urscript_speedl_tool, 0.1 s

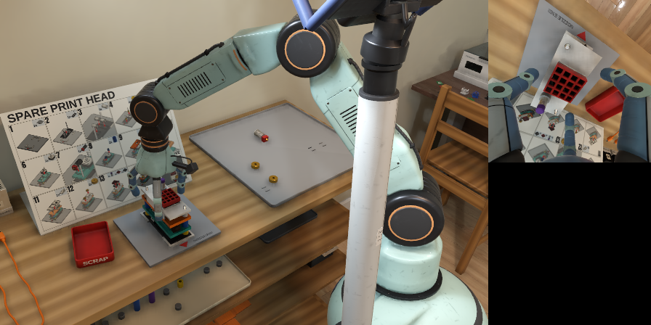R -161 720 867, 1 100 0, -78 0 -62, 105, tips 0 -61 147, 53 30 147, -52 30 146. Base. Camera 826, 3 57 82, 100 -6 0

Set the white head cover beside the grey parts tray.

speedl(in_tool([0.001, -0.001, 0.030, 0.00, 0.00, 0.00]), a=5)
rq_move(66)
set_thumb([0.000, 0.000, 0.000])
set_index([0.000, 0.000, 0.000])
set_middle([0.000, 0.000, 0.000])
set_base([0.000, 0.000, 0.00])
